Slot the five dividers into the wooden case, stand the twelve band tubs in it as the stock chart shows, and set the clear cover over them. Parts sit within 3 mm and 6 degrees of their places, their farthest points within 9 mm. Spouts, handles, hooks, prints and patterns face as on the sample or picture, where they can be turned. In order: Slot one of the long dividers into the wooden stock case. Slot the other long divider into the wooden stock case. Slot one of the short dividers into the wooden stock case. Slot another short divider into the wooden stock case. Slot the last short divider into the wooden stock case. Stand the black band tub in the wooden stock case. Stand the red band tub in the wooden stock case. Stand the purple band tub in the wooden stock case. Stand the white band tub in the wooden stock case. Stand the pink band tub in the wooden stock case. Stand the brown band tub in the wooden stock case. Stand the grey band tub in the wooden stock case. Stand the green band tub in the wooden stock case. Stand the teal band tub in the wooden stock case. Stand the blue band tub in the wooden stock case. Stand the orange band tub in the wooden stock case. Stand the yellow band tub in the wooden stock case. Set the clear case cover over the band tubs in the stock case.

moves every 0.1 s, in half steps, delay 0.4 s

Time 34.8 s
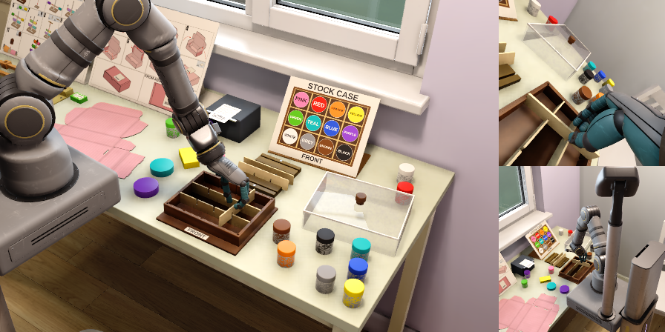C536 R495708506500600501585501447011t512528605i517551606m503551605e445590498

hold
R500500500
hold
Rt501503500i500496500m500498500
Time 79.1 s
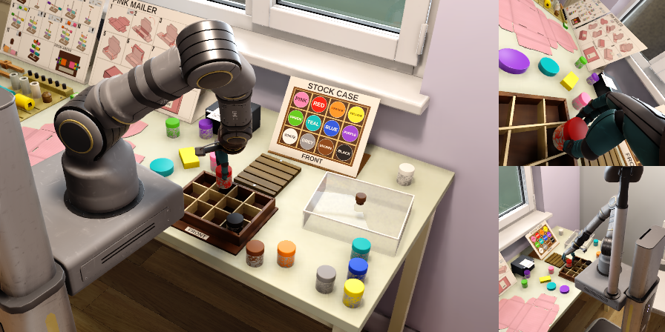C536 R488704530500600500480500598033t513515604i518560605m503561605e486596457

hold
hold
R502500500
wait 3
R500506502498500504500
R500514502494500506500
R500524502
R498530500
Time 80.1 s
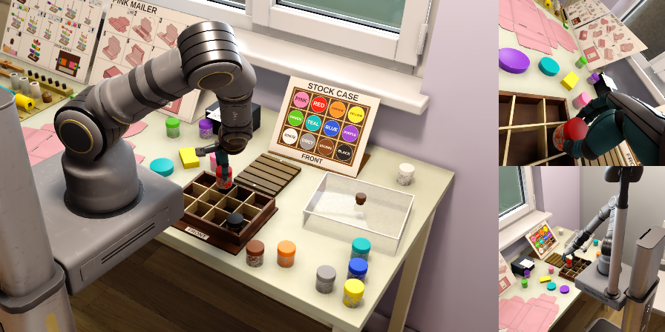C536 R488704531500600500480500598033t513515604i518560605m503561605e486597457

R500532500
R500530500
R500524500
R500516500
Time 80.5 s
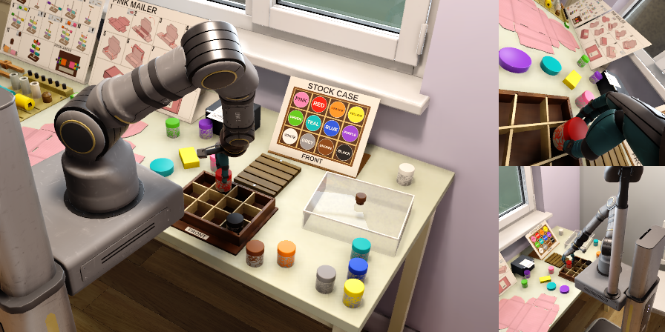C536 R488707531498600498480502598033t513515604i518560605m503561605e488598459

R500508500
hold
hold
Rt500507499i500495499m500498499
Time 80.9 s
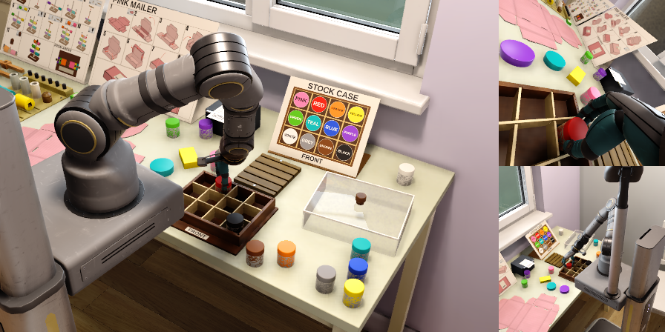C536 R488712531498600498480502598033t513515604i518560605m503561605e491602460

Rt499500500i500499500m500499500
Rt500499500i500501500m500501500
R502498500t500499500i500502500m500502500
Rt500499500i500503500m500503500
R502494502t500498500i500503500m500503500
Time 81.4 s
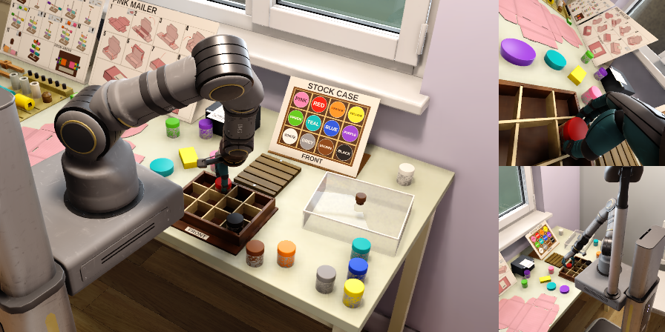C536 R488713531498600498480502598034t513514604i518560605m503561605e491603460

R500474504t500492500i500509500m500509500
R496452514500496500500t500492500i500510500m500510500
R485442548502488494500m500508500
R471448590504478486500
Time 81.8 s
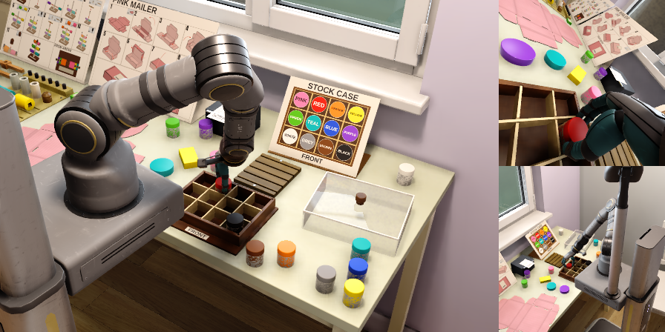C536 R488713530498600498480502598038t513513604i518563605m503563605e491603460

R462468625508470476500
R456486643512466470500
R454498649518464468500
R452502649520464468500
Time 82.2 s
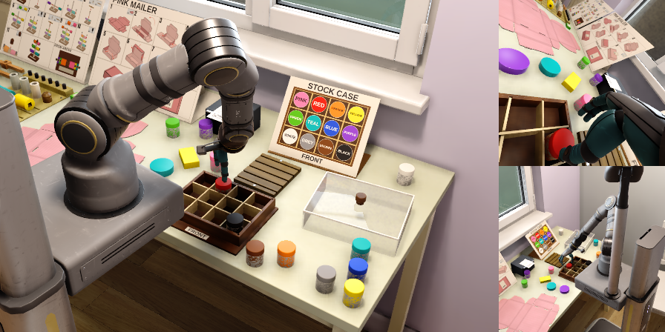C536 R486705536500600498476502597055t513505604i518573605m503573605e488597462

R454504647522464468500
R456506647522464468500
R464516641520468474500
R474528626518472480500
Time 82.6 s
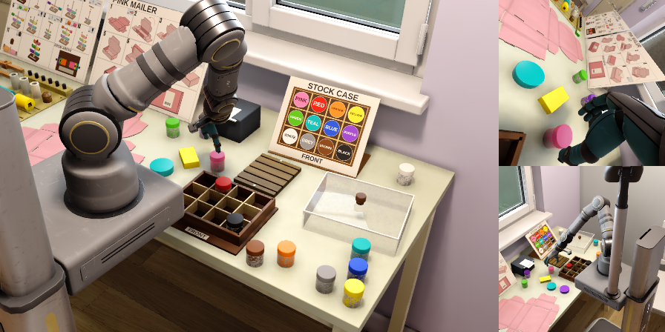C536 R479702561518598508456501590057t513504604i518573605m503574605e486596481

R487540592512482488500
R497544554508490492500
R500532524504496496500
hold
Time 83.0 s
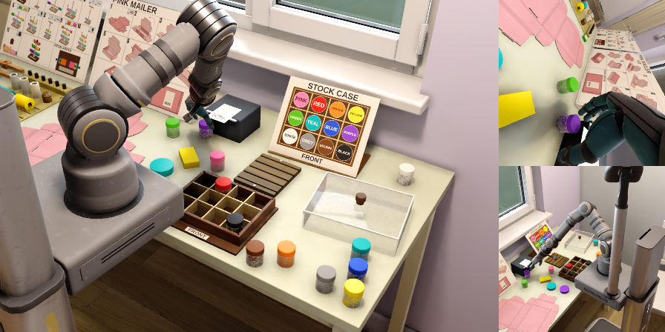C536 R472704588531592525438500578057t513504604i518573605m503574605e482603500

hold
hold
hold
hold
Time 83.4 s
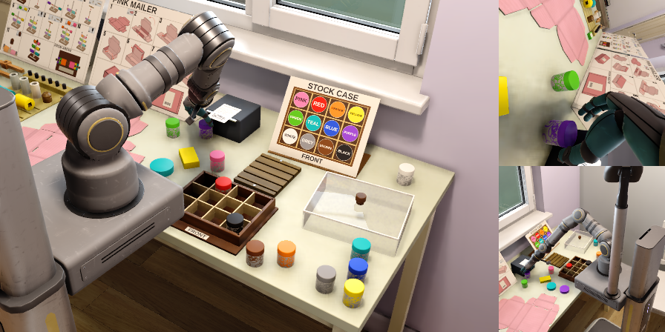C536 R471710599534589531433500574057t513504604i518573605m503574605e481613509

R506514504t500506500i499494500m500494500
R512526508t500512500i499489500m500489500
R512528508500500502500t500512500i500488500m500488500
R506518504t500511500i500488500m500488500
Rt500510500i500495500m500495500
R500500500t500501499i500498499m500500499
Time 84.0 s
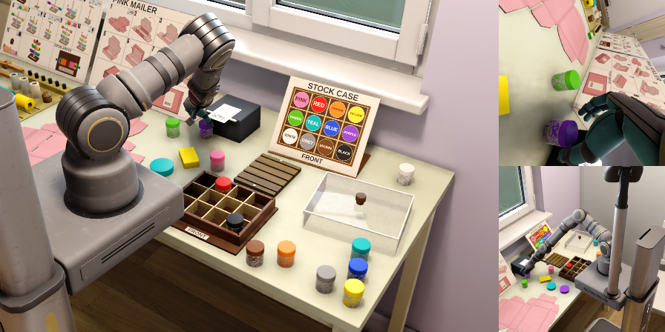C536 R471711599534589531433500574055t513505604i518572605m503572605e482615510

R498498498t501507499i500496499m501499499
R494492498t501512497i500492498m501497498
R486486496t502513498m500496499
R478480494t502514497i499490498m500494499
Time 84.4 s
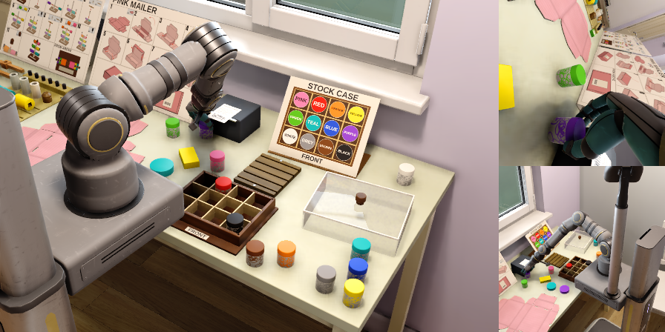C536 R472715600533589531433499574034t512515605i518562606m503561606e482619510

R472476492
R470470492
R480454490500502500500
R492438482498510500500
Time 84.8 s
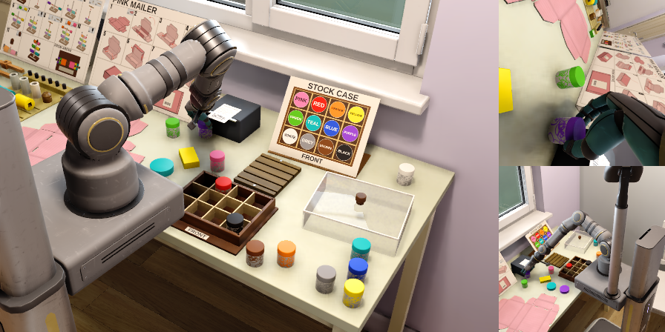C536 R471714600533589531433499574034t513516604i518561605m504562605e482617510

R507432450500534500500e472414468
R517438414500558500500e463402457
R526462386500576500500e461412455
R532482376498584500500e460430465
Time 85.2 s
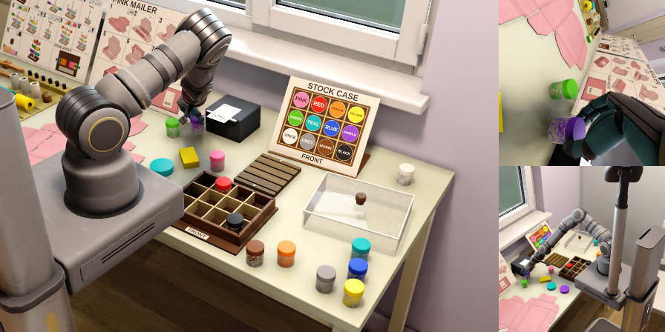C536 R466708598533589531433499574033t513515604i517561605m503561605e479611510

R540496373498588500500
R548500377498590500500
R558500381500590500500
R562500385500588498500
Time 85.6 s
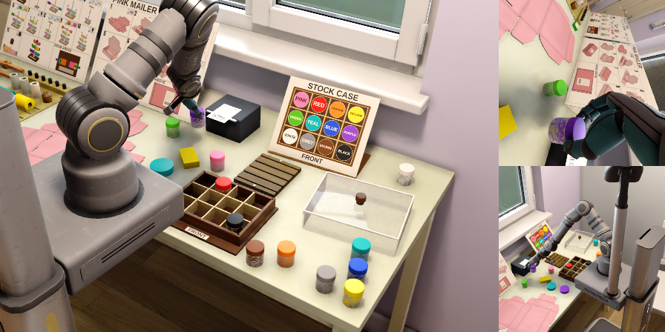C536 R468697585541589520458499591033t513515604i517561605m503561605e473595504

R564500385498588498500t500514497e494486484
R562500385498588500500e500492484
R560500385498588500500e504494484
R560500385500588500500e506494484
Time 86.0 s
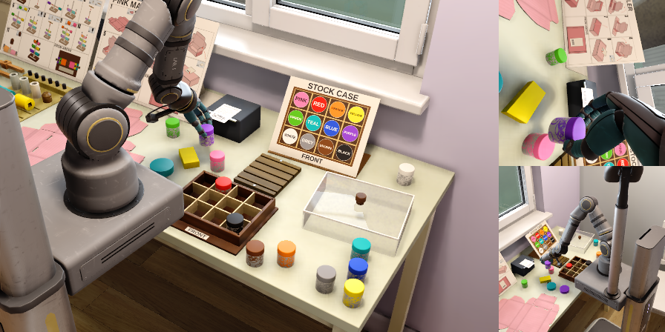C536 R476697562544590495512499599033t513515604i517561605m503561605e468587499

R562500385500588500500e512498482
R562504387500588500500e518504480
R562514389498586500500
R557524397498580500500
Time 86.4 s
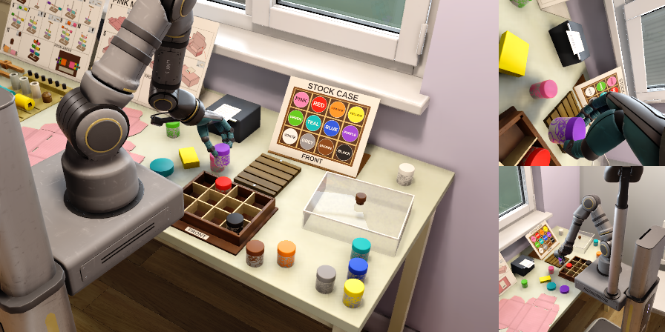C536 R487697540536589473562500579033t513515604i517561605m503561605e467584496

R543534421498560500500
R527540452500538500500
R514530478
R506514492500506500500
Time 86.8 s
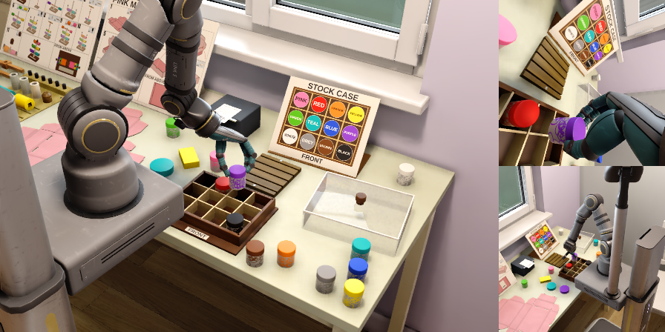C536 R498698519516589458594500535033t513515604i517561605m503561605e470585492

R502502500
hold
hold
hold
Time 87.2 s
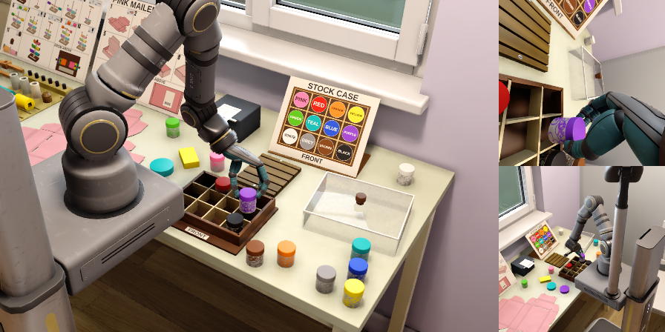C536 R503704508503589455600500506033t513515604i517561605m503561605e476590492

R498502498504500502500
R494508498508500502500
R496522498
R498534498
R500538500
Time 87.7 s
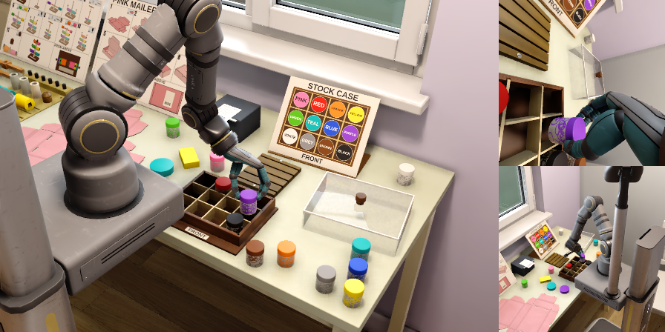C536 R503704508503589455600500506033t513515604i517561605m503561605e476590492

R502532500
R502524500
R502516500
R500508500
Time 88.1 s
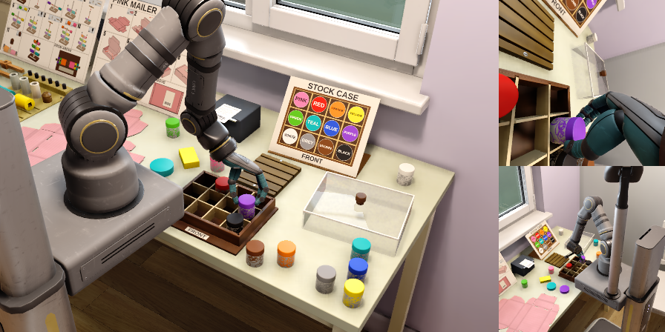C536 R502709508502591458600501506033t513515604i517561605m503561605e478592493

hold
R500502500
hold
hold
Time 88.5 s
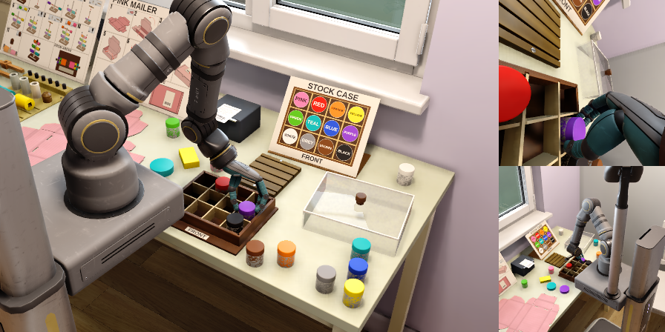C536 R503713508502591458600500506033t513515604i517561605m503561605e480596495

R500500500t500507499i500495499m500497499
Rt501500500i501500500m500499500
Rt500499500i500501500m500501500
Rt500499500i500502500m500502500
R500498500t500498500i499502500m500503500
R502494500t500498500i500503500m500503500
R502476500t500492500i500508500m500509500
R510456500502498500500t500490500i500511500m500512500e482464472
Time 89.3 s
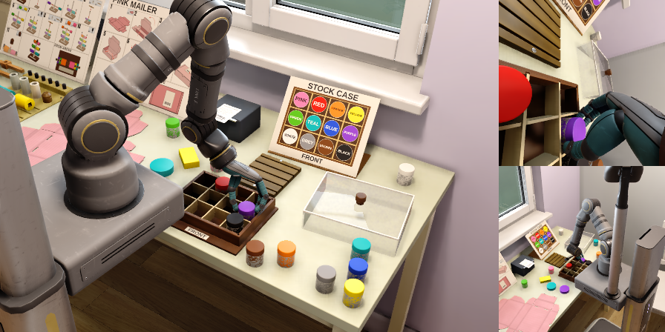C536 R502713508502591458600500506037t513513604i518563605m503562605e480596495

R540442505506490502500t500492500i500509500e477452456
R576444511512482502500t500496500
R610460516518476502500
R628478518524472504500
R630488518524472504500
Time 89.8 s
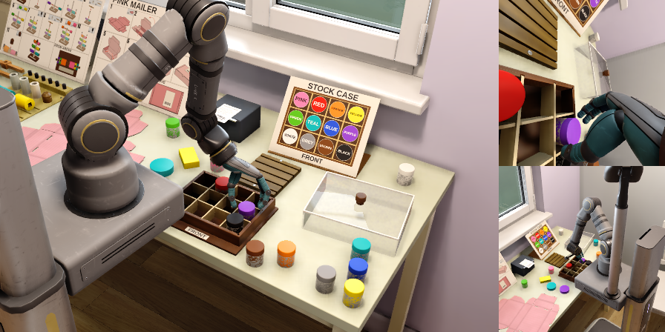C536 R503710508502591458600500506051t512507604i518570605m503571606e479593494

R620494516522474506500
R594496513516480504500
R568498511510484502500
R538498505
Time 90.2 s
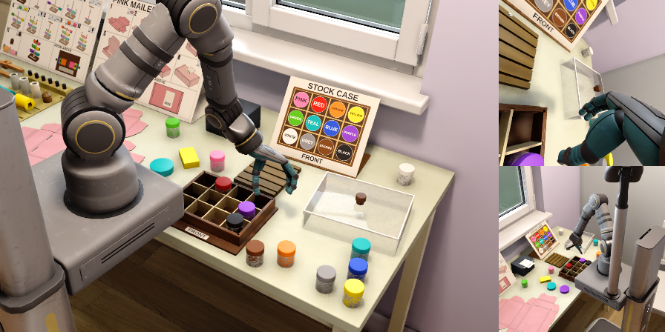C536 R520702511506595468598501519060t512503604i518575605m503576605e477587485

hold
hold
hold
hold
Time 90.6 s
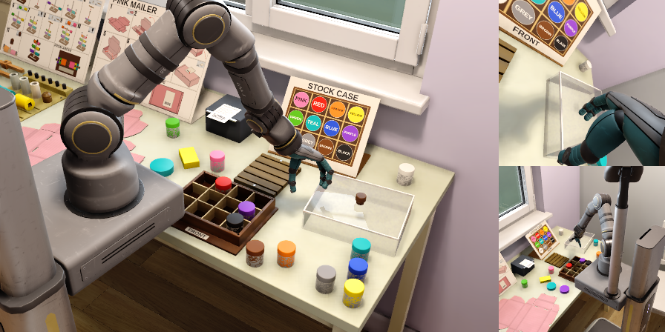C536 R538701514506598479595501533060t512503604i518575605m503576605e481590480

hold
R498502502
hold
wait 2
B501500500
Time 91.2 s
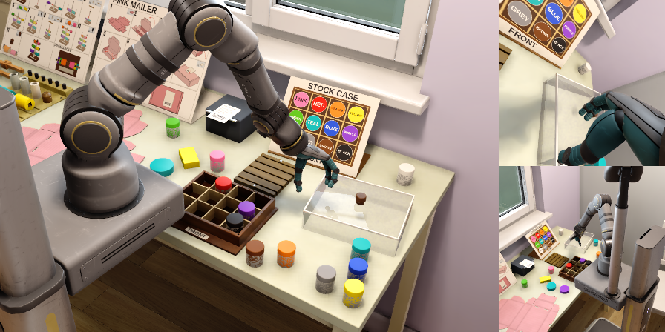C536 R540701514507598480594500534060t512503604i517575605m503576605e481590480

B509500500
B522500500
B538500500
B549500499
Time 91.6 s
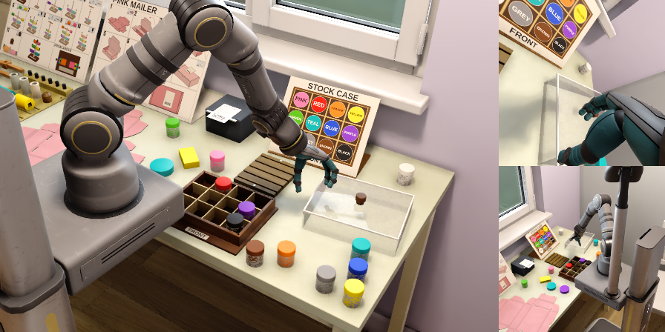C536 R540701514507598480594500534060t512503604i518575605m503576605e482590480

B556500499
B557499499
B554499500
B545500500
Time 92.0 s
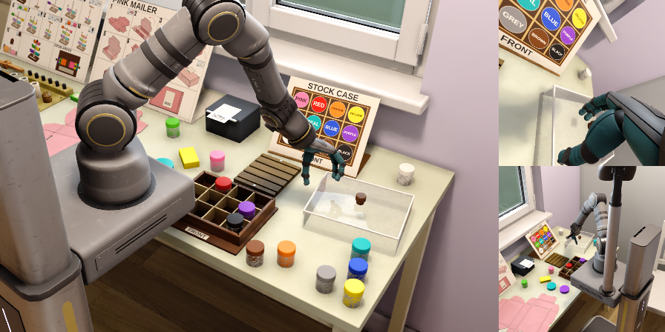C536 R547701523507598480594500534060t512503604i517575605m503576605e487591487

B532500500
B516500499
hold
hold
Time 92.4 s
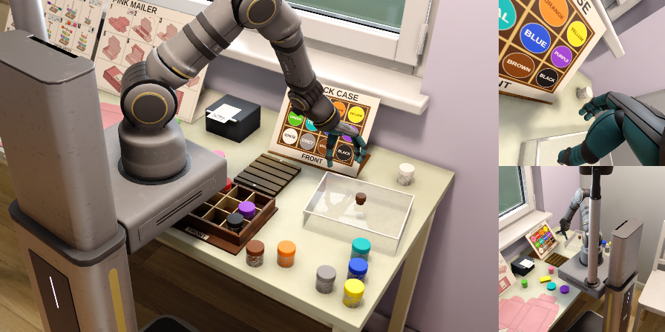C536 R562701541507598480594500534060t512503604i518575605m503576605e502590505

hold
hold
hold
hold
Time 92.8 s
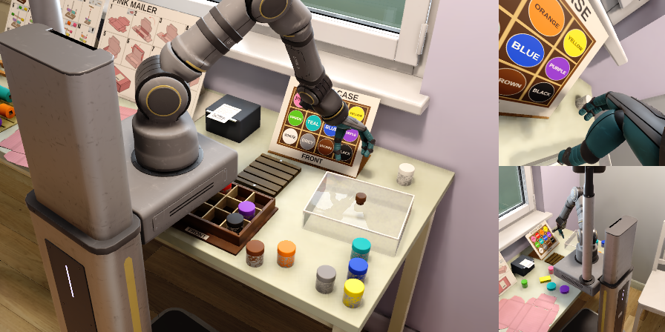C536 R566701546507598480594500534060t512503604i518575605m503576605e507590512

R520500502502496500500
R544502505504490502500
R578504509510482504500
R600506511514478508500
R596508509516480508500
